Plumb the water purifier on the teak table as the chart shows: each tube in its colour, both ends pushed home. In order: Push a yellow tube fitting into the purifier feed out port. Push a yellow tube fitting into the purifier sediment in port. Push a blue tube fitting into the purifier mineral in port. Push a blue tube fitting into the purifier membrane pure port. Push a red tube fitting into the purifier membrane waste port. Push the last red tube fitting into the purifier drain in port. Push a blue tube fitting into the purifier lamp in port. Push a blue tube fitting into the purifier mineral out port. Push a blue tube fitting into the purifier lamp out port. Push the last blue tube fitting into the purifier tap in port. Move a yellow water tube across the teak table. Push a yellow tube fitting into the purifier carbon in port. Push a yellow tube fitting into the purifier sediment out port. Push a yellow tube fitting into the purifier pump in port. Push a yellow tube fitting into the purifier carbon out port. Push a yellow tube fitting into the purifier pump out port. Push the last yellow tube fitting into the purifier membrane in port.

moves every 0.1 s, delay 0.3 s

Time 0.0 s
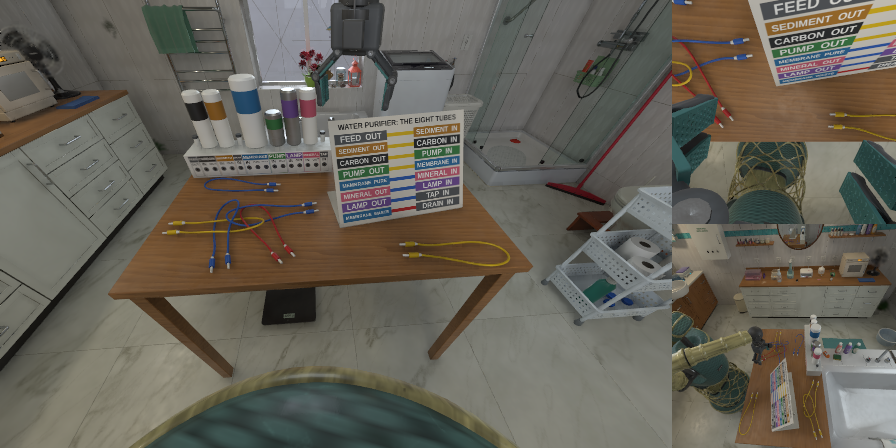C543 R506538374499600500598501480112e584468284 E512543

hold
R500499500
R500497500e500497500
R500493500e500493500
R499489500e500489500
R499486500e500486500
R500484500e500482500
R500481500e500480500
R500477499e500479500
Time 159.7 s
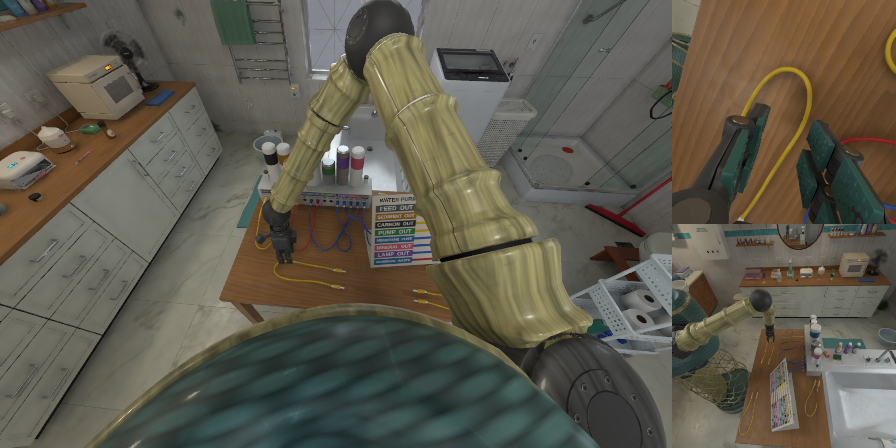C552 R451692358495599491501509600038e517533371 E482552

R495496486491518504500e510502503
R494496486491519504500e510502503
R493495488490520504500e513502504
R492494491490522504500e513502504
R492494493490524504500e514503504
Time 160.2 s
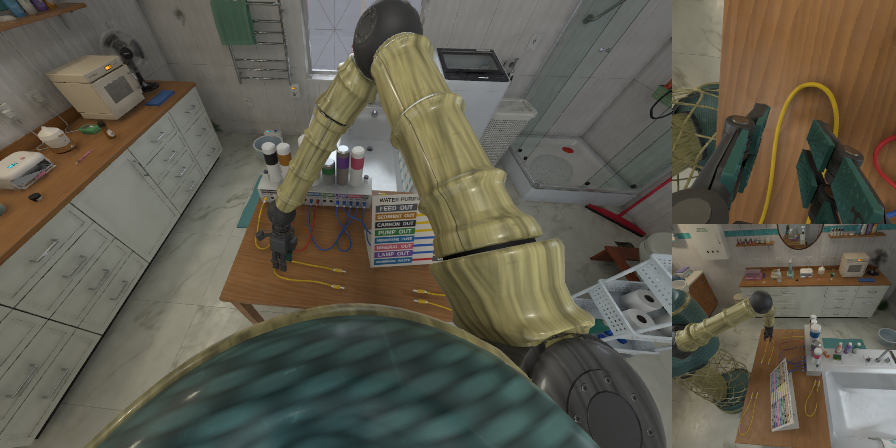C552 R448691351483596479531526591038e520533372 E482552

R491493495490525504500e515502504
R492493497490526504500e514502503
R493493500490527504500e514502503
R494494504491528503500
R495494507491529502500
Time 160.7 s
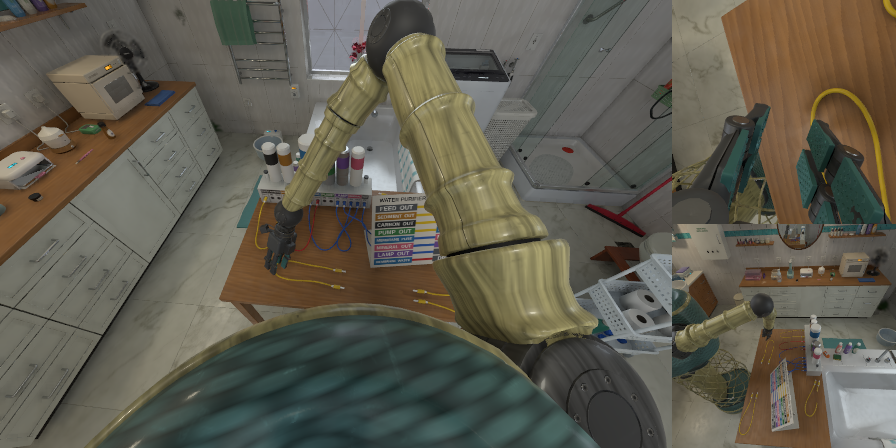C552 R444687348465590473565544562038e527533373 E482552

R498495509491530501500
R500496512491530501500
R503498514491531500500
R507500514492531499500e514502502
R511501515493530497500e514502502
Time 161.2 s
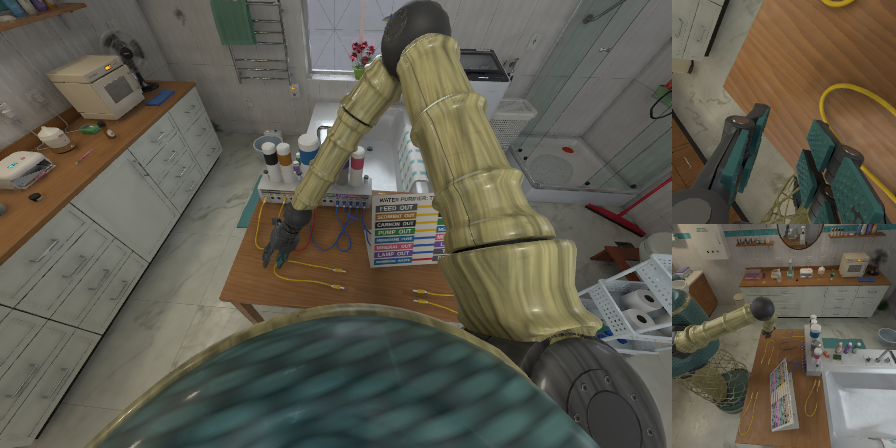C552 R442684352450585482584553510038e534534375 E482552

R515503515492530496500e514502502
R518504514492530496500e512502501
R521505513493529495500e513502501
R523506512493528494500e513501501
R526507508493528493500e511501501
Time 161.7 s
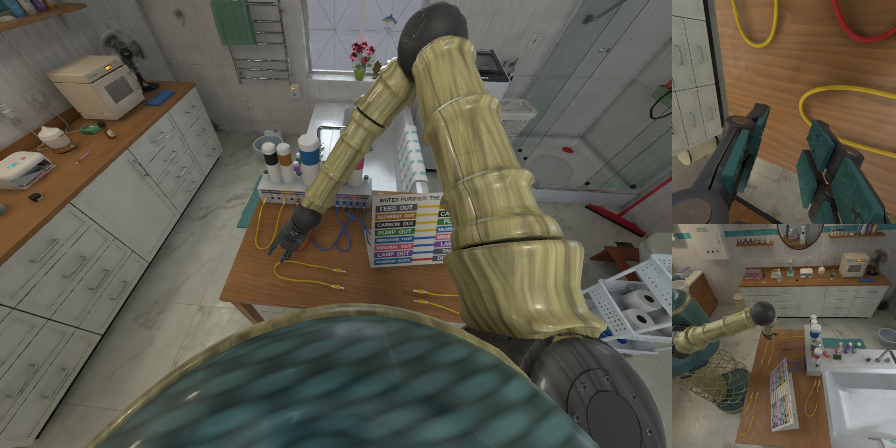C552 R449685360449586499577545454038e542535376 E482552

R528507506493527492500e512501501
R529507503494525492500e509501500
R529507501494524492500e508500500
R530506498494523491500e509500500
R530506496494521491500e508500500
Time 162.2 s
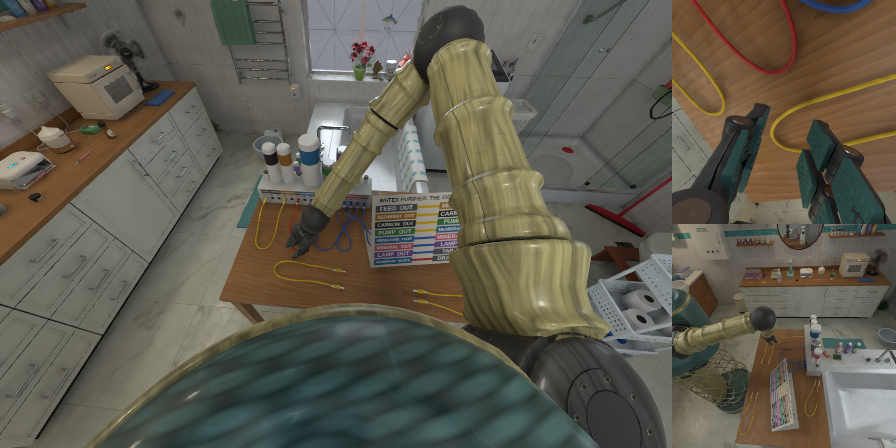C552 R463689365464593511547528416038e549536377 E482552

R528505494494520491500e506500500
R527504492494518491500e506500500
R525504490494516492500e505500500
R523503490494515492500e504500500
R521501490495514493500e503500499
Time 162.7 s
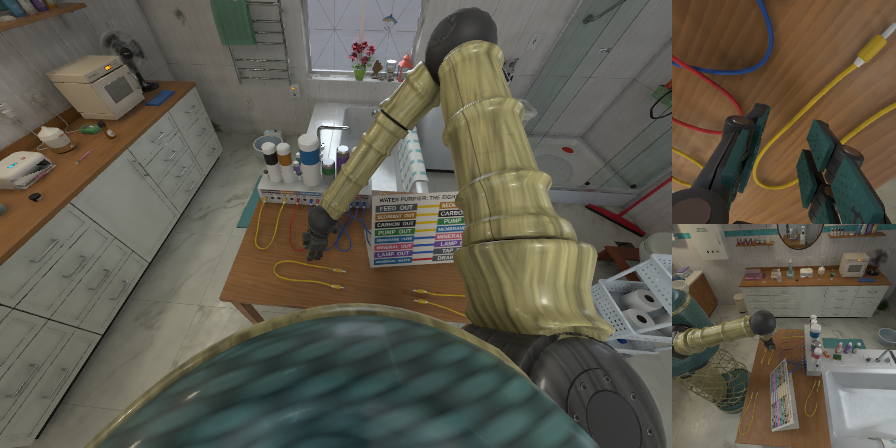C552 R480692363484598510514512402038e555537377 E482552

R518501490496511493500e504500500
R515501491496509494500e503501500
R513500492496508495500e503500500
R511500493497507496500e503500500
R508500495498505497500e502500500
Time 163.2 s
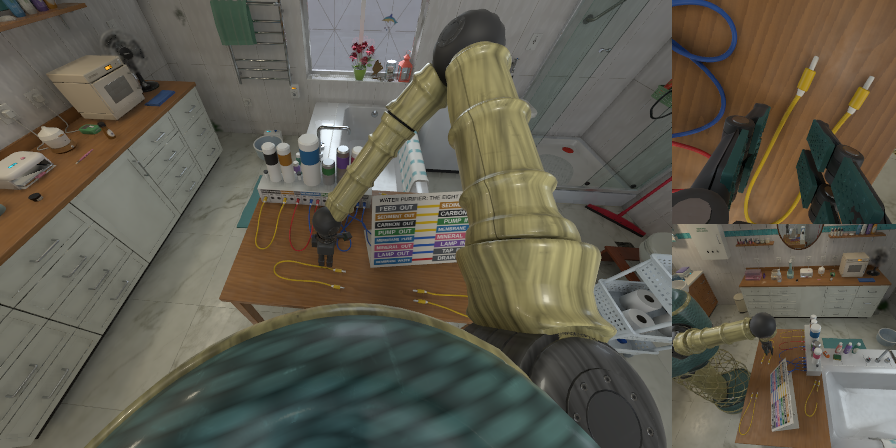C552 R491693357498600503491503400038e558537377 E482552

R505500496498503498500
R502500498499502498500
hold
hold
hold
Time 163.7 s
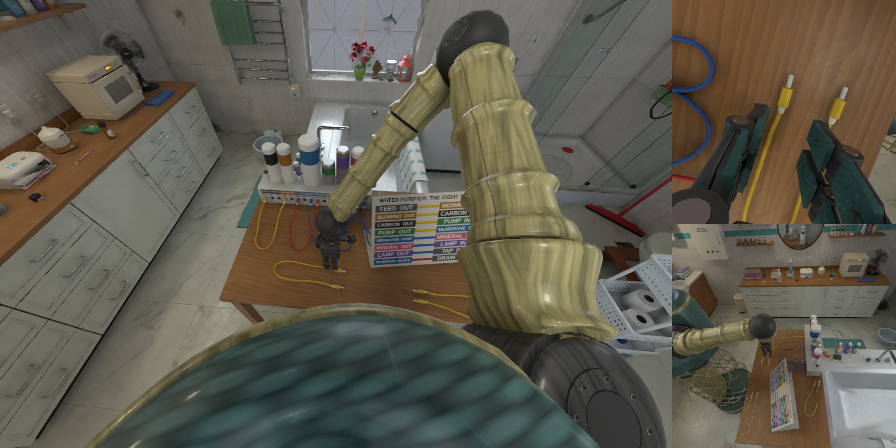C552 R495693355503600499482500402038e559537377 E482552

R500509499
R500518499
R500521500
R500518501
R500510499
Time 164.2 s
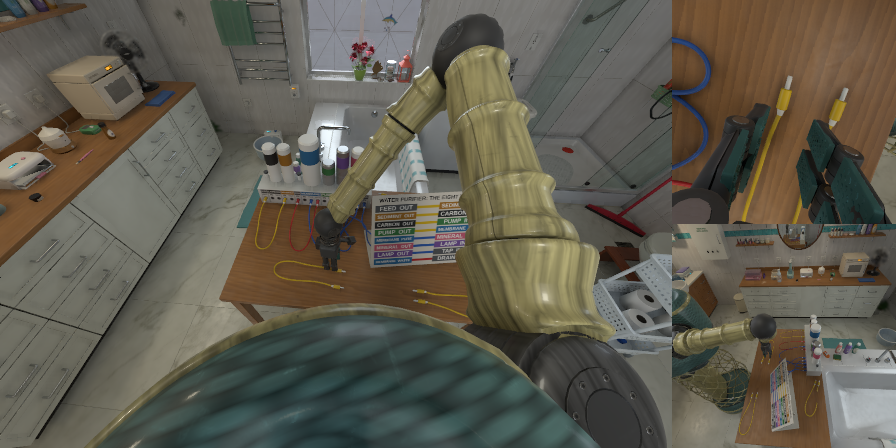C552 R495697355504600499482500402038e557541378 E482552

hold
hold
R501509503500498501488
R503518505
R503521504500499500500
